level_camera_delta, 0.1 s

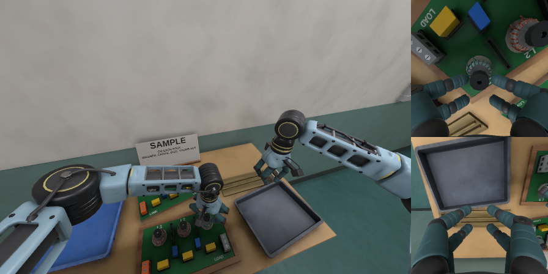R 230 412 324, 0 100 0, -96 0 -28, 24, tips 19 -20 131, 19 20 131, -19 20 131, -19 -21 131. L 12 549 253, 0 100 0, -91 0 41, 30, tips 19 24 109, 19 -23 109, -19 -23 109, -19 23 109. Base. Camera 588, 0 58 81, 100 0 0

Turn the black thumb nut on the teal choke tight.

R500500500500500500500t500500500i500500500m500499500r500500500 L493500502500452500490t500495500i500505500m500505500r500495500 B500500500
